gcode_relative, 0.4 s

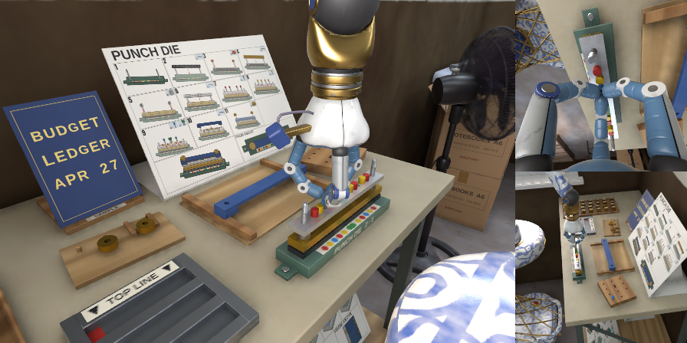R 383 -44 882, 0 0 -100, 78 -63 0, 5, tips 0 -10 132, 10 5 133, -9 5 132. Base. Camera 158 301 1126, 65 -61 -44, -69 -72 -2

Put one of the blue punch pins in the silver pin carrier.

G91 G1 X0.0 Y-0.1 Z-4.7 A0.0 B0.0 C0.0 S0.0
